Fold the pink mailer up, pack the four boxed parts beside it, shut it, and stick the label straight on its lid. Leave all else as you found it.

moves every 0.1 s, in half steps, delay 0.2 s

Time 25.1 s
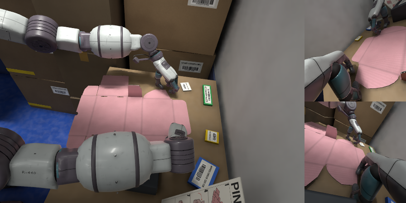C548 R526670342497599512543491590019t522529634i526584635m509554593e411611291 L526670421510599497420510559018t524469634i526417636m509446593e391606430

R501506511495548490500t505510497 L503504497499494499500t505495498
R499504510497544492500t505510497e459556468 L503504494500494500500
R499502513498528493500t506510497e474534482 L504504493t505494498
Rt507510497e487516494
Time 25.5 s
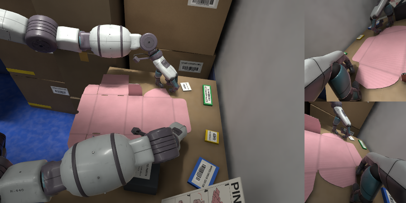C548 R527670341505600507569491572018t521531633i526584635m509554593e402625282 L527670422511599498418510556017t524469634i526417636m509446593e391607430

Rt508510496
Rt509510496
Lt505493498
R494502513501504499500t509509497 L504502487497500500500
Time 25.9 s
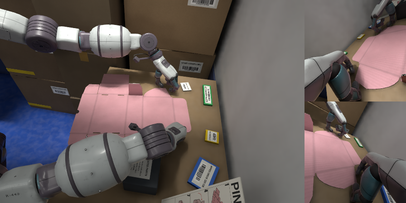C548 R527670341507600507571490569016t521532633i526584635m509554593e401626281 L527670423511599498418510556017t524469634i526417636m509446593e391607430

R488502513500506500500t509509497 L505502486497502500500t506493497
R489498515500506500500 L505498486500502500500t506492497
R494492516t509509498 L505494486t507492497
R497484519t509509498 L503486484
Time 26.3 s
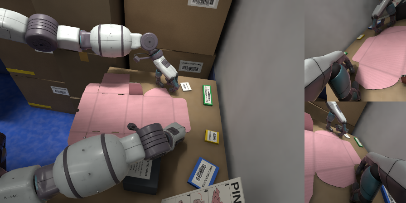C548 R525671341507600507573490568016t523533633i526584635m509554593e399628280 L527670423510599497419510557017t522469634i526417636m509446593e392605430

R498476520t509509497 L500476482
R497468524 L500470479t508491496
R497464530t510510496 L501468472t509491496
R499464537501504501500 L501468463497498500500
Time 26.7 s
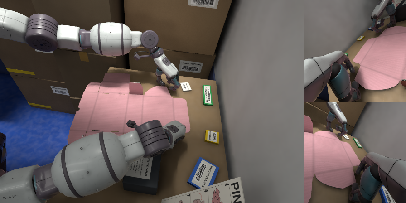C548 R525666342507600507573490568017t523532634i526584635m509554593e400627280 L527665422511599498419510558016t522468633i526417636m509446593e391606431

R500468545501506501500 L502472456497496500500
R500480551500510500500 L502482453497490503500
R501492550500514500500t505504500 L503490452497486503500
R503498548500516500500t502500502 L502498453499484501500t502498502
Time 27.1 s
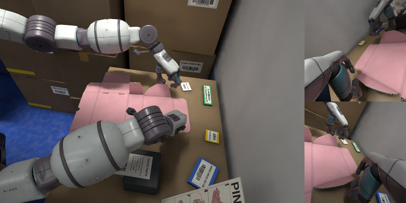C548 R525657349507599507575490565008t530540629i526584635m509554593e402625283 L527657415510599497417511555010t529462629i526417636m509446593e390608430

R504500549499518499500t500497504 L500502452499486501500t500501503
R504506547499520499500t499494504 L500508452499490501500t499503504
R504514544499524499500t498493504 L500518455499494501500t498505504
R502524540499526499500t497493503 L499526456499494501500t497505504
